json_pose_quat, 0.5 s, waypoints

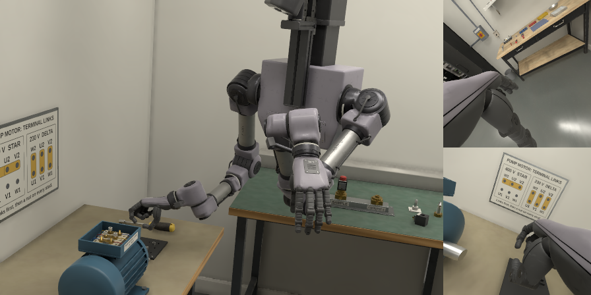R 325 -428 121, 38 -27 -88, 27 -88 39, 10, tips 16 29 108, 22 64 110, 5 43 74, -11 40 66, -27 37 59. L 564 263 422, 0 0 -100, -80 -61 0, 96, tips 15 12 123, 26 -105 124, 5 -106 125, -16 -106 122, -40 -102 103. Base. Camera 1650 746 883, -81 -53 -26, -56 83 7
{"right": {"position": [0.325, -0.428, 0.121], "rotation": [0.173, 0.955, 0.173, 0.170], "gripper": 0.010, "thumb": [0.016, 0.029, 0.108], "index": [0.022, 0.064, 0.110], "middle": [0.005, 0.043, 0.074], "ring": [-0.011, 0.040, 0.066], "little": [-0.027, 0.037, 0.059]}, "left": {"position": [0.564, 0.263, 0.422], "rotation": [0.000, -0.896, 0.444, -0.001], "gripper": 0.096, "thumb": [0.015, 0.012, 0.123], "index": [0.026, -0.105, 0.124], "middle": [0.005, -0.106, 0.125], "ring": [-0.016, -0.106, 0.122], "little": [-0.040, -0.102, 0.103]}, "base": [0.000, 0.000, 0.000]}

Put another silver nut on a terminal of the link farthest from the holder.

{"right": {"position": [0.250, -0.442, 0.038], "rotation": [0.005, 1.000, 0.008, 0.006], "thumb": [0.016, 0.028, 0.108], "ring": [-0.012, 0.040, 0.066]}}
